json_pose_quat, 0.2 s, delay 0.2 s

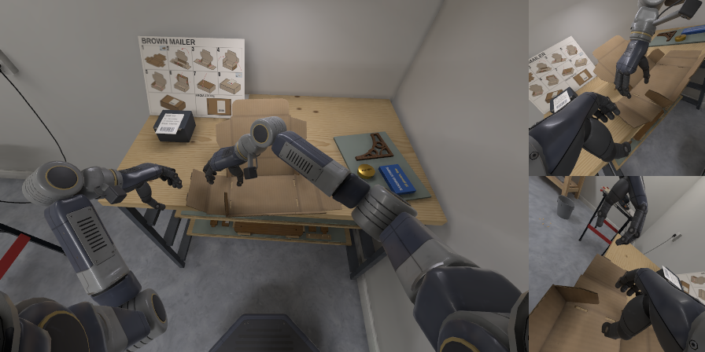R 518 118 921, 1 7 -100, 11 99 7, 68, tips 14 7 124, 21 90 125, 4 90 125, -12 88 122, -28 90 109. L 437 255 969, -1 -27 -96, -91 41 -11, 53, tips 15 -13 125, 21 -82 125, 4 -81 126, -12 -82 122, -28 -84 109. Base. Head 0 52. Camera 110 1 1472, 61 0 -79, 0 -100 0
{"right": {"position": [0.518, 0.118, 0.921], "rotation": [0.005, 0.055, 0.998, 0.033], "gripper": 0.068, "thumb": [0.014, 0.007, 0.124], "index": [0.021, 0.090, 0.125], "middle": [0.004, 0.090, 0.125], "ring": [-0.012, 0.088, 0.122], "little": [-0.028, 0.090, 0.109]}, "left": {"position": [0.437, 0.255, 0.969], "rotation": [0.077, 0.533, -0.835, 0.115], "gripper": 0.053, "thumb": [0.015, -0.013, 0.125], "index": [0.021, -0.082, 0.125], "middle": [0.004, -0.081, 0.126], "ring": [-0.012, -0.082, 0.122], "little": [-0.028, -0.084, 0.109]}, "base": [0.000, 0.000, 0.000], "head": [0.000, 0.906]}

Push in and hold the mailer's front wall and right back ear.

{"right": {"position": [0.513, 0.067, 0.963], "rotation": [0.004, 0.208, 0.978, 0.027], "gripper": 0.067, "thumb": [0.015, 0.006, 0.125], "index": [0.021, 0.088, 0.125], "middle": [0.004, 0.088, 0.125], "little": [-0.027, 0.090, 0.109]}, "left": {"position": [0.441, 0.248, 0.975], "rotation": [0.074, 0.509, -0.852, 0.103], "thumb": [0.016, -0.013, 0.125], "index": [0.021, -0.081, 0.125], "middle": [0.004, -0.081, 0.125]}}
